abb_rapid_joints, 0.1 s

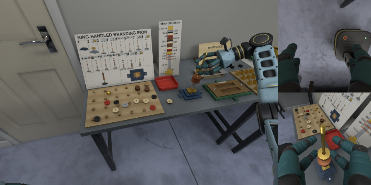R joints 56 48 -9 50 95 -103 15, 570 -402 965, 31 78 -54, 93 -37 0, 32, tips 19 -24 131, 19 24 131, -19 19 132, -19 -23 132. L joints 85 114 -105 144 -105 76 -59, 251 369 789, 0 0 -100, 0 -100 0, 112, tips 19 66 131, 19 -66 131, -19 -66 131, -19 66 131. Torso joints 599. Base. Head -12 45. Camera 132 -17 1302, 69 -15 -71, -21 -98 0
T_ROB_R: MoveAbsJ [55.7,47.9,-8.8,50.2,94.6,-103.1,14.8], vmax, fine, tool0;
T_ROB_R: g_MoveTo 31.9;
T_ROB_R: Set_thumb [18.6,-24.1,131.0];
T_ROB_R: Set_index [18.6,24.0,131.2];
T_ROB_R: Set_middle [-18.6,19.1,132.1];
T_ROB_R: Set_ring [-18.6,-22.9,132.4];
T_ROB_L: MoveAbsJ [84.7,114.0,-105.2,143.5,-105.0,76.4,-58.9], vmax, fine, tool0;
T_ROB_L: g_MoveTo 111.7;
T_ROB_L: Set_thumb [18.6,66.1,131.0];
T_ROB_L: Set_index [18.6,-66.1,131.0];
T_ROB_L: Set_middle [-18.6,-66.1,131.0];
T_ROB_L: Set_ring [-18.6,66.1,131.0];
Set_torso [599.2];
Set_base [0.0,0.0,0.0];
Set_head [-11.9,44.9];

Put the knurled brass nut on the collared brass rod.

T_ROB_R: MoveAbsJ [53.8,47.7,-8.5,50.4,94.6,-102.1,13.5], vmax, fine, tool0;
T_ROB_R: g_MoveTo 32.4;
T_ROB_R: Set_middle [-18.6,14.6,131.0];
T_ROB_R: Set_ring [-22.6,-19.0,131.5];
Set_base [-0.1,0.0,0.0];
